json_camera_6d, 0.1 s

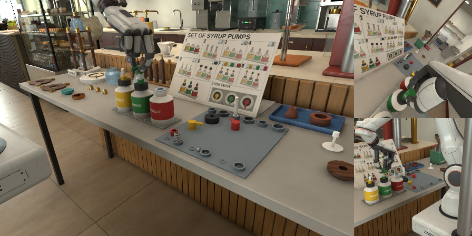R -130 -178 791, 3 91 41, 87 18 -47, 16, tips 22 46 176, 34 84 177, 8 83 177, -15 61 79, -31 59 72. Base. Camera 338, -4 -91 -41
{"arm": {"position": [-0.130, -0.178, 0.791], "rotation": [0.497, -0.369, 0.785, 0.867, 0.178, -0.465], "gripper": 0.016, "thumb": [0.022, 0.046, 0.176], "index": [0.034, 0.084, 0.177], "middle": [0.008, 0.083, 0.177], "ring": [-0.015, 0.061, 0.079], "little": [-0.031, 0.059, 0.072]}, "base": [0.000, 0.000, 0.000]}

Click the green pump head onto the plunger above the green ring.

{"arm": {"position": [-0.130, -0.176, 0.791], "rotation": [0.497, -0.368, 0.786, 0.867, 0.178, -0.465], "gripper": 0.001, "thumb": [0.024, 0.073, 0.167], "index": [0.031, 0.073, 0.174], "middle": [0.008, 0.069, 0.170], "ring": [-0.015, 0.061, 0.080], "little": [-0.031, 0.059, 0.073]}, "base": [0.000, 0.000, 0.000]}
